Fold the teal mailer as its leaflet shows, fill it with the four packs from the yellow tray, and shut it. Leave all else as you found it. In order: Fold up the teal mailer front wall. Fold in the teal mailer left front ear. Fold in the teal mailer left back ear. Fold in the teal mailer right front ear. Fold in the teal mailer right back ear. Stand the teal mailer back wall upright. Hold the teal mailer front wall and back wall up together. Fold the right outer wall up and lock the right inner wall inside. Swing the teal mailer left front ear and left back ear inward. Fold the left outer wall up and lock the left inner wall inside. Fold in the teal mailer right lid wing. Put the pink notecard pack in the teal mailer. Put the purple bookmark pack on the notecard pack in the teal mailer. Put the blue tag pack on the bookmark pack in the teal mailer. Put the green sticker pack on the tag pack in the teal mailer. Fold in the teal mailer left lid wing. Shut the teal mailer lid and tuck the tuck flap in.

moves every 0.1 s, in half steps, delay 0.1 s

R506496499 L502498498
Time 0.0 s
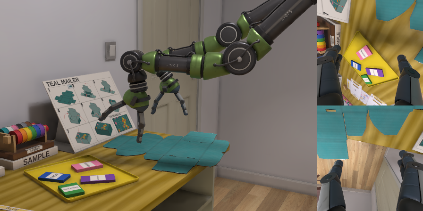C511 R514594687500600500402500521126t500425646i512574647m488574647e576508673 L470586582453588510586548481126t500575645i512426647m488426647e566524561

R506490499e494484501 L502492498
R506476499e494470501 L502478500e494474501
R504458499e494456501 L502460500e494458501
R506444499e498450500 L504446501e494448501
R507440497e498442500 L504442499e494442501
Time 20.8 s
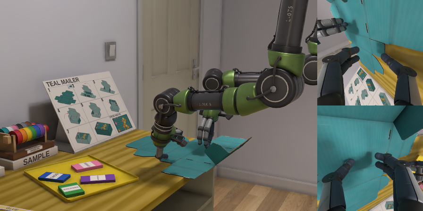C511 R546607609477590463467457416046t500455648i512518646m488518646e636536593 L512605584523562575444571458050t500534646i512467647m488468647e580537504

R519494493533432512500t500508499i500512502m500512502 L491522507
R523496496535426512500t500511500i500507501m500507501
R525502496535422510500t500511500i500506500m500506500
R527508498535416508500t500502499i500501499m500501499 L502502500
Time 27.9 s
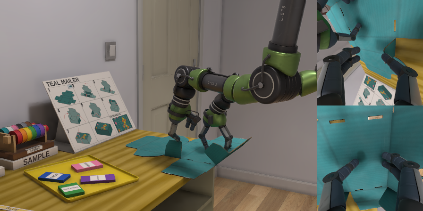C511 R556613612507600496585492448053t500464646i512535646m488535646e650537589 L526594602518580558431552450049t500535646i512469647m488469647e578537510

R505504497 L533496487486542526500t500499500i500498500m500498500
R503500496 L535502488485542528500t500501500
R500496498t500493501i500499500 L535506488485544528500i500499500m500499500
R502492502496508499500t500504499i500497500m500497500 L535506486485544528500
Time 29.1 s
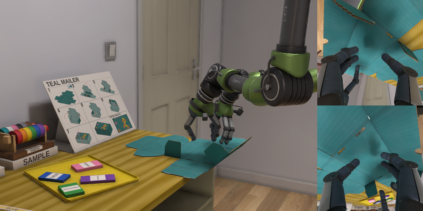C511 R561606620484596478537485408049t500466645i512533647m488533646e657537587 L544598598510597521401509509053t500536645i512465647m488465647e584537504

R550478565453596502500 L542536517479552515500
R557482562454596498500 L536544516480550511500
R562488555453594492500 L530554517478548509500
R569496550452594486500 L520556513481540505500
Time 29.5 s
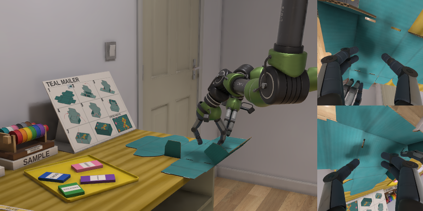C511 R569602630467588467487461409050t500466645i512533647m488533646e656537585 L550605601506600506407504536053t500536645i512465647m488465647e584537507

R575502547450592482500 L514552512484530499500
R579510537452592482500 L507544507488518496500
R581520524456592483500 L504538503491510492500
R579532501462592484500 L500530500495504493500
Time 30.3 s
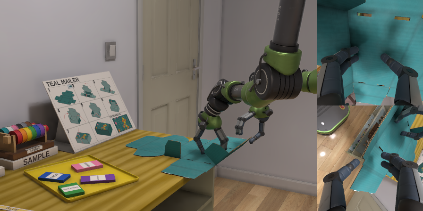C511 R590608635447580471420442484050t500466645i512533647m488533646e657537582 L551614603508600496414509551051t500533644i512465647m488465647e582536516

R474504459489522492500 Lt500505502
R476500472492512497500
R485498483 Lt500507503
R493498493
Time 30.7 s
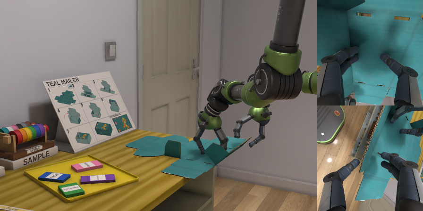C511 R587609629447581474417445498050t500466645i512533647m488533646e658537581 L551614604507600496414509551050t500533644i512465647m488465647e582536516

Lt500508503
Lt500509503
hold
L505524495t500510503
Lt500510502
R497502504 Lt500511502
R495502505
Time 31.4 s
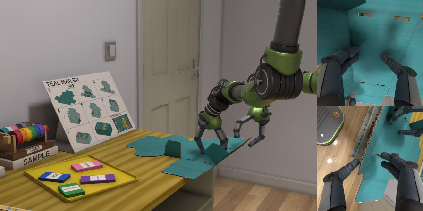C511 R587609628446580474417444499050t500466645i512533647m488533646e659537581 L551614603507600496414508551051t500533645i512465647m488465647e582536516

Lt500512502
Lt500512502
Lt500513502
hold
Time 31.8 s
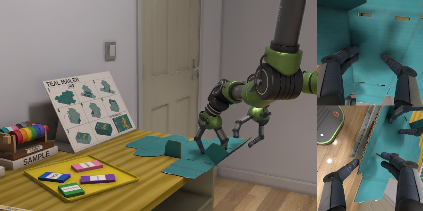C511 R586609629446580474417444499050t500466645i512533647m488533646e658537581 L551614603507600496414508551051t500534645i512465647m488465647e582536516

hold
R491492507498492502500 Lt500514502
R482482513495484503500
R466468519491472507500 Lt500514502
R454462521488462510500 Lt500515502
R441460512488454514500 Lt500515501
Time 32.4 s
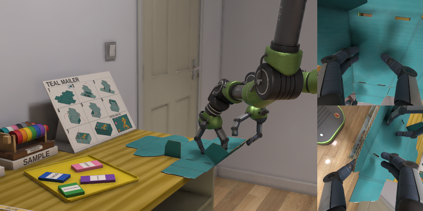C511 R584607630447579468418443494050t500466645i512533647m488533646e656537584 L551614603507600496414508551052t500535646i512465647m488465647e582536516

R437466500489450516500i500496500m500497500
R437478479495448517500t500509498i500494499m500494499
R441490462503450519500t500520495i500487497m500487497 Lt500515502
R452502447509454520500t500528491i500481495m500481495 Lt500516502
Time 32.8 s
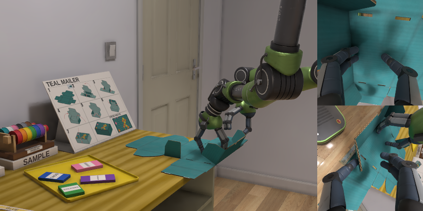C511 R575601630452572451427436477048t500465645i512530646m488530646e648537592 L551614603507600496414508551052t500535645i512465647m488465647e582536516

R465512439513460520500t500517495i500489497m500489497
R483522434513464518500t500509499i500491499m500491499
R499530435513468518500t500488507i500507504m500507504
R507532444512474514500t500484508 Lt500517502
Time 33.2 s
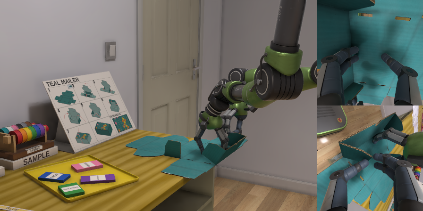C511 R569602620457571444442431457009t500488639i512515643m488515643e649537591 L551614603507600496414508551052t500535645i512465647m488465647e582536516

R511530457508480512500t500483506
R511522473t500489503
R506514487
R503504505i500501500
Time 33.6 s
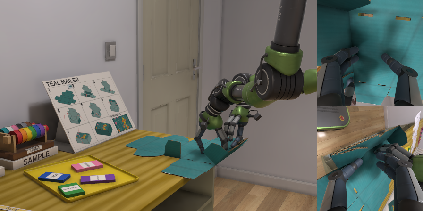C511 R571606613459571442453430447032t500473647i512522647m488522646e654537587 L552614603507600496414508551053t500536645i512465647m488465647e582536516

R498492522t500496500
R496476548500498500500t500497500 Lt500517501
R496464570501498504500t500496499i500504500m500504500
R498464583507496509500
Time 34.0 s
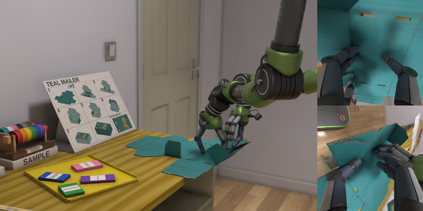C511 R571605615460571442454429446035t500470647i512523647m488522646e653537587 L552614603507600496414508551053t500536645i512465647m488465647e582536516

R502470587508494513500i500505500m500505500
R497482589511492518500t500501499m500504500
R487492593512490522500t500502499
R469504598513488529500
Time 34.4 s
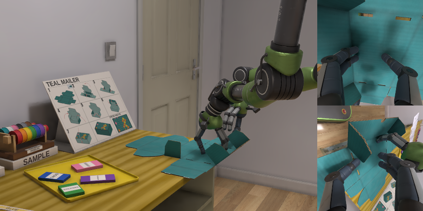C511 R571600628457570443461429442043t500468646i512528647m488528647e650537590 L552614603507600496414508551053t500536645i512465647m488465647e582536516

R454512604515486531500t500497500i500505500m500505500 Lt500517501
R444516606515486533500 L502522498500500498500
R440520604515488531500 L502518498503500507500
R440524591512490524500 L505512497510500516500t500517501
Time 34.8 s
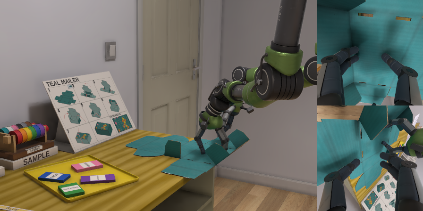C511 R565601643450566445477428435047t500467645i512531647m488532647e644537598 L552614603507600496414508551053t500536645i512465647m488465647e582536515

R443526576509494518500 L507506497514500525500
R451530553 L509502495519500532500t500511501
R464530531 L509500493522500536500t500506500i500503500m500503500
R478526512 L509500493523500534500t500480498i500514498m500514498
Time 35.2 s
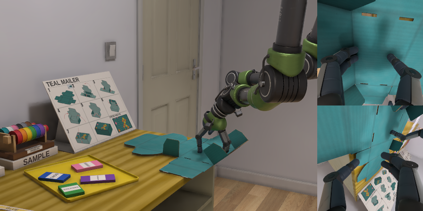C511 R556605657445563445489429430050t500466646i512533647m488533647e636534609 L552614603494600503414493551069t500551647i512465647m488465647e584537510

R489520502 L509498493520500528500t500463492i500524494m500525494
R496514499 L507498495513500518500t500461489i500525492m500526492
L503500496t500503500i500487502m500487502
Lt500517505i500479505
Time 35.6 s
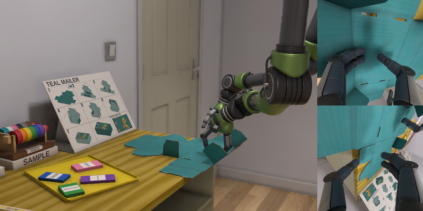C511 R553609659444563446489430430050t500466646i512533647m488533647e633532613 L553614603478597513417474549016t500519641i512486642m488486642e585537505

R500500498 Lm500480504
Li500487502m500487502
Li500491501m500492501
Li500493501
